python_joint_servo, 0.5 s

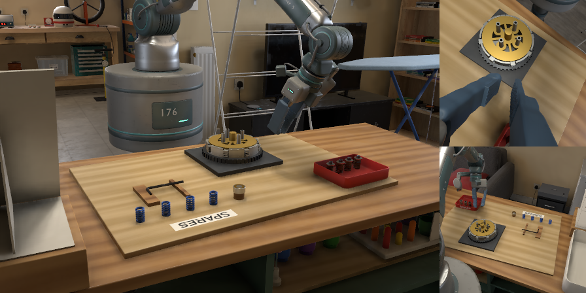R joints -13 60 68 -3 80 -5, 598 112 123, -44 -16 -88, -32 95 -1, 22. Torso joints 249. Base. Camera 1463 -563 431, -82 47 -32, 49 87 1
arm.servo_j([-0.219, 1.043, 1.191, -0.059, 1.391, -0.083])
arm.gripper.move(0.022)
torso.move(0.249)
base.move(0.000, 0.000, 0.000)

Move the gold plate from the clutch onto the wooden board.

arm.servo_j([0.024, 1.038, 1.328, 0.332, 1.544, 0.315])
